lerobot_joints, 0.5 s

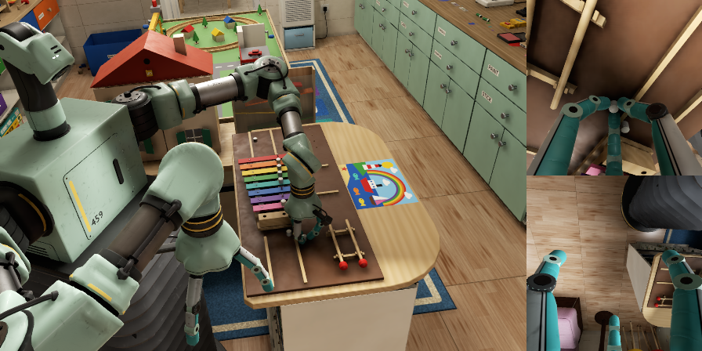R joints 104 35 -77 111 -120 133 120, 427 -148 298, 0 0 -100, 0 100 0, 142, tips 0 -82 147, 71 41 147, -71 41 147. L joints 93 53 -116 113 -121 80 -56, 436 286 25, 0 0 -100, -6 -100 0, 13, tips 0 14 147, 13 -8 146, -13 -8 147. Torso joints 334. Base. Camera 701 -541 863, -33 74 -59, 93 35 -7
{"right_j1.pos": 103.8, "right_j2.pos": 35.4, "right_j3.pos": -77.1, "right_j4.pos": 110.8, "right_j5.pos": -120.5, "right_j6.pos": 132.9, "right_j7.pos": 120.1, "right_grip.pos": 100, "right_thumb_x.pos": 0.0, "right_thumb_y.pos": -81.8, "right_thumb_z.pos": 146.7, "right_index_x.pos": 70.7, "right_index_y.pos": 40.8, "right_index_z.pos": 146.7, "right_middle_x.pos": -70.7, "right_middle_y.pos": 40.8, "right_middle_z.pos": 146.7, "left_j1.pos": 92.8, "left_j2.pos": 53.3, "left_j3.pos": -115.6, "left_j4.pos": 112.8, "left_j5.pos": -121.2, "left_j6.pos": 80.3, "left_j7.pos": -55.7, "left_grip.pos": 9, "left_thumb_x.pos": 0.0, "left_thumb_y.pos": 13.6, "left_thumb_z.pos": 146.6, "left_index_x.pos": 13.0, "left_index_y.pos": -7.5, "left_index_z.pos": 146.3, "left_middle_x.pos": -13.0, "left_middle_y.pos": -7.5, "left_middle_z.pos": 146.5, "t1.pos": 334.3, "forward.pos": 0.0, "left.pos": 0.0, "turn_left.pos": 0.0}

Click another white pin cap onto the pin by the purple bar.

{"right_j1.pos": 103.8, "right_j2.pos": 35.4, "right_j3.pos": -77.1, "right_j4.pos": 110.8, "right_j5.pos": -120.5, "right_j6.pos": 132.9, "right_j7.pos": 120.1, "right_grip.pos": 100, "right_thumb_x.pos": 0.0, "right_thumb_y.pos": -81.8, "right_thumb_z.pos": 146.7, "right_index_x.pos": 70.7, "right_index_y.pos": 40.8, "right_index_z.pos": 146.8, "right_middle_x.pos": -70.7, "right_middle_y.pos": 40.8, "right_middle_z.pos": 146.8, "left_j1.pos": 92.8, "left_j2.pos": 53.3, "left_j3.pos": -115.6, "left_j4.pos": 112.8, "left_j5.pos": -121.2, "left_j6.pos": 80.3, "left_j7.pos": -55.7, "left_grip.pos": 0, "left_thumb_x.pos": 0.0, "left_thumb_y.pos": 0.2, "left_thumb_z.pos": 140.1, "left_index_x.pos": -3.2, "left_index_y.pos": 1.9, "left_index_z.pos": 136.9, "left_middle_x.pos": 2.9, "left_middle_y.pos": 2.1, "left_middle_z.pos": 136.6, "t1.pos": 334.3, "forward.pos": 0.0, "left.pos": 0.0, "turn_left.pos": 0.0}
